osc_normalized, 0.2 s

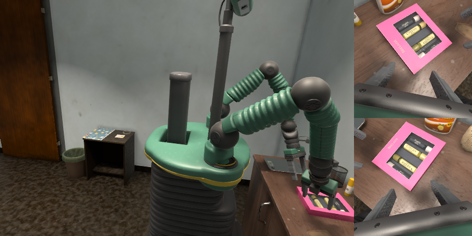R 491 -120 893, 32 34 -88, 73 -68 0, 84. L 497 71 889, 28 -37 -88, -79 -61 1, 84. Base. Camera -17 -951 1453, -13 95 -30, 99 15 6

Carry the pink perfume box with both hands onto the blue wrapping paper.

[0.006, 0.026, -0.037, -0.019, 0.025, 0.022, -0.53, 0.007, -0.006, -0.020, 0.033, 0.022, -0.001, -0.53, 0.000, 0.000, 0.000]
